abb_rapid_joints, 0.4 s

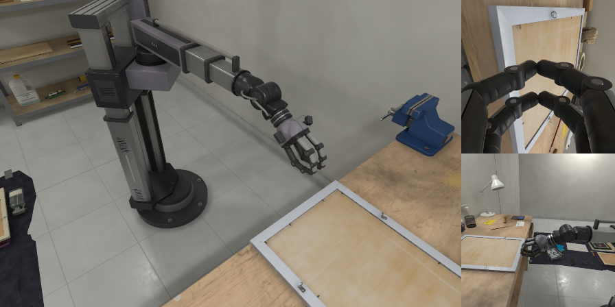R joints 42 106 106 -4 -30 5, 715 -614 89, 62 -61 -50, 36 -35 87, 0, tips 18 -7 146, 18 6 146, -18 6 146, -18 -7 145. Torso joints 763. Camera 561 -1207 635, -10 75 -66, 99 13 0
MoveAbsJ [42.2,106.3,106.3,-4.3,-30.1,4.9], vmax, fine, tool0;
g_MoveTo 0.0;
Set_thumb [18.4,-7.2,145.6];
Set_index [18.4,5.9,145.9];
Set_middle [-18.4,6.4,145.9];
Set_ring [-18.4,-7.0,144.8];
Set_torso [762.6];

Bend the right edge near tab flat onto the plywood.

MoveAbsJ [41.9,76.1,76.1,-5.0,-28.3,5.8], vmax, fine, tool0;
g_MoveTo 109.3;
Set_thumb [18.4,-71.8,147.5];
Set_index [18.4,73.3,147.8];
Set_middle [-18.4,71.8,147.7];
Set_ring [-18.4,-68.5,147.7];
